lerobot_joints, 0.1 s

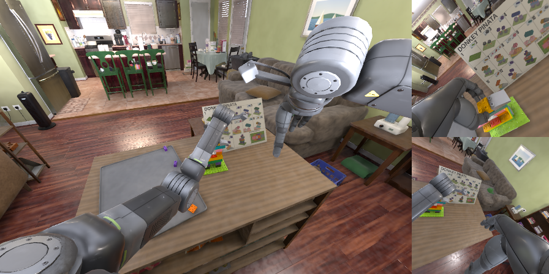R joints 115 18 -83 102 -101 96 -97, 437 6 427, 0 0 -100, 100 0 0, 96, tips 15 -12 123, 21 106 124, 4 106 125, -13 107 122, -28 104 102. L joints 54 2 -7 65 -19 -92 41, 651 260 188, -1 0 -100, -75 -66 1, 26, tips 15 -25 125, 24 -66 126, 6 -67 125, -10 -43 56, -22 -42 51. Torso joints 373. Base. Camera 74 38 660, 73 35 -59, 43 -90 0
{"right_j1.pos": 114.5, "right_j2.pos": 18.0, "right_j3.pos": -82.6, "right_j4.pos": 101.9, "right_j5.pos": -101.1, "right_j6.pos": 95.8, "right_j7.pos": -97.4, "right_grip.pos": 100, "right_thumb_x.pos": 14.9, "right_thumb_y.pos": -12.0, "right_thumb_z.pos": 123.1, "right_index_x.pos": 21.1, "right_index_y.pos": 105.6, "right_index_z.pos": 124.2, "right_middle_x.pos": 3.9, "right_middle_y.pos": 106.3, "right_middle_z.pos": 125.3, "right_ring_x.pos": -12.5, "right_ring_y.pos": 106.7, "right_ring_z.pos": 121.6, "right_little_x.pos": -28.1, "right_little_y.pos": 104.4, "right_little_z.pos": 102.2, "left_j1.pos": 54.5, "left_j2.pos": 1.6, "left_j3.pos": -7.0, "left_j4.pos": 64.6, "left_j5.pos": -19.2, "left_j6.pos": -92.0, "left_j7.pos": 40.6, "left_grip.pos": 28, "left_thumb_x.pos": 15.3, "left_thumb_y.pos": -25.2, "left_thumb_z.pos": 124.6, "left_index_x.pos": 24.4, "left_index_y.pos": -66.2, "left_index_z.pos": 125.5, "left_middle_x.pos": 6.4, "left_middle_y.pos": -67.1, "left_middle_z.pos": 125.1, "left_ring_x.pos": -10.0, "left_ring_y.pos": -43.3, "left_ring_z.pos": 55.6, "left_little_x.pos": -21.8, "left_little_y.pos": -41.8, "left_little_z.pos": 50.7, "t1.pos": 372.5, "forward.pos": 0.0, "left.pos": 0.0, "turn_left.pos": 0.0}

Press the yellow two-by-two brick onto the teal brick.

{"right_j1.pos": 114.5, "right_j2.pos": 17.9, "right_j3.pos": -82.6, "right_j4.pos": 101.9, "right_j5.pos": -101.1, "right_j6.pos": 95.8, "right_j7.pos": -97.4, "right_grip.pos": 100, "right_thumb_x.pos": 14.9, "right_thumb_y.pos": -12.0, "right_thumb_z.pos": 123.1, "right_index_x.pos": 21.1, "right_index_y.pos": 105.6, "right_index_z.pos": 124.3, "right_middle_x.pos": 3.9, "right_middle_y.pos": 106.3, "right_middle_z.pos": 125.3, "right_ring_x.pos": -12.6, "right_ring_y.pos": 106.7, "right_ring_z.pos": 121.6, "right_little_x.pos": -28.2, "right_little_y.pos": 104.3, "right_little_z.pos": 102.2, "left_j1.pos": 54.3, "left_j2.pos": 1.6, "left_j3.pos": -7.0, "left_j4.pos": 64.5, "left_j5.pos": -19.2, "left_j6.pos": -91.7, "left_j7.pos": 40.7, "left_grip.pos": 12, "left_thumb_x.pos": 17.5, "left_thumb_y.pos": -43.2, "left_thumb_z.pos": 119.6, "left_index_x.pos": 22.8, "left_index_y.pos": -56.0, "left_index_z.pos": 122.7, "left_middle_x.pos": 6.4, "left_middle_y.pos": -58.8, "left_middle_z.pos": 122.4, "left_ring_x.pos": -10.2, "left_ring_y.pos": -43.6, "left_ring_z.pos": 55.4, "left_little_x.pos": -21.1, "left_little_y.pos": -41.0, "left_little_z.pos": 51.3, "t1.pos": 372.5, "forward.pos": -0.1, "left.pos": 0.0, "turn_left.pos": 0.0}
